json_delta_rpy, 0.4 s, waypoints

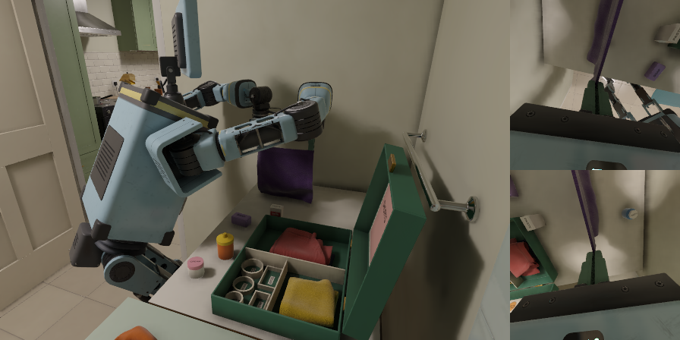R 582 -220 1055, 1 1 -100, 83 56 1, 2. L 462 -43 1039, 0 0 -100, -82 -58 0, 3. Base. Camera -239 -1013 1389, 53 77 -36, 82 -57 0

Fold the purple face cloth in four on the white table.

{"right": {"position": {"x": -31.5, "y": -20.5, "z": -24.6}, "rotation": {"roll": 0.0, "pitch": 0.6, "yaw": 0.3}, "grip": 0.00}, "left": {"position": {"x": -30.6, "y": -21.2, "z": -24.5}, "rotation": {"roll": -0.2, "pitch": 0.1, "yaw": 0.8}, "grip": 0.05}}
